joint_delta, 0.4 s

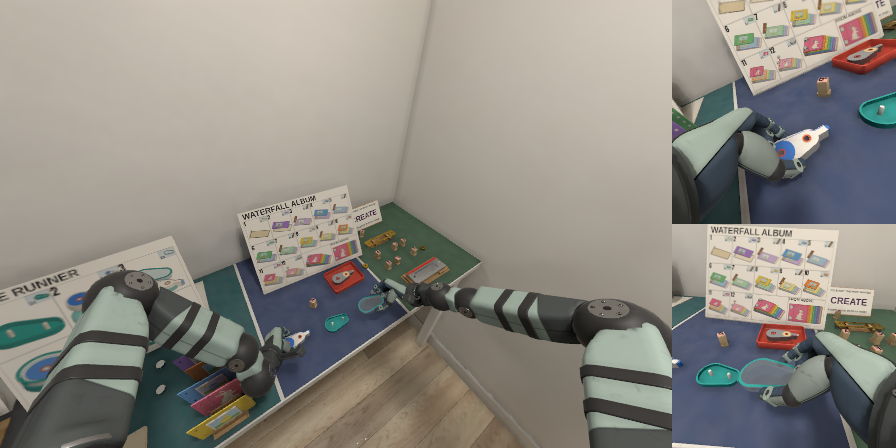R joints 93 41 45 89 -9 -11 -35, 544 -98 79, -20 68 -71, 96 28 0, 25, tips 13 10 105, 12 57 106, 5 37 53, -8 36 47. L joints 93 33 37 124 24 69 18, 435 150 14, 29 -40 -87, -83 -56 -1, 20, tips 13 -16 104, 13 -60 105, 6 -37 55, -8 -34 49. Torso joints 764. Base. Camera 141 4 707, 78 4 -63, 5 -100 0

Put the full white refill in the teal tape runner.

R500500500500500500500485t500514498i502487497m500500500r500500500 L486545582526612500530485t501487497i502513497m500499498r500498498 B500500500
